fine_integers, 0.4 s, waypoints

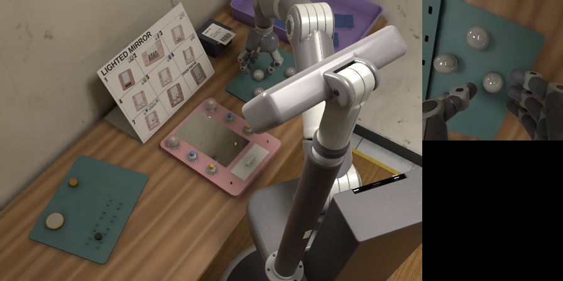R 720 -108 74, -1 0 -100, 65 76 -1, 51, tips 0 -39 176, 30 36 178, 0 36 178, -30 36 178. Base. Camera -357 430 1270, 55 -18 -81, -31 -95 0
72039,-10784,7417,-10872,-29426,84,5148,0,-3852,17591,3034,3611,17782,0,3625,17805,-3034,3613,17799,0,0,0

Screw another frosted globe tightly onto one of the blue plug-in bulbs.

72054,-10829,4710,-10886,-29504,25,3419,0,-2653,17591,3034,2411,17782,0,2425,17805,-3034,2413,17799,-1,2,1
